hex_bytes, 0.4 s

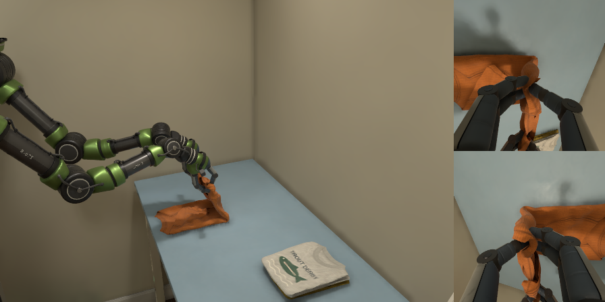R -95 734 1354, 28 95 11, -89 31 -34, 0, tips 0 -6 141, 12 7 143, -12 7 143. L -144 731 1482, 29 95 11, 89 -31 34, 0, tips 0 7 142, 12 -9 144, -12 -9 145. Base. Camera 1693, -1 39 92, 100 3 0

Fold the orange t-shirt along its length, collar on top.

8009628968748047FEFFF8008008008008008008008008008006948947927F380EFFF8008008008008117F9800800800800800800
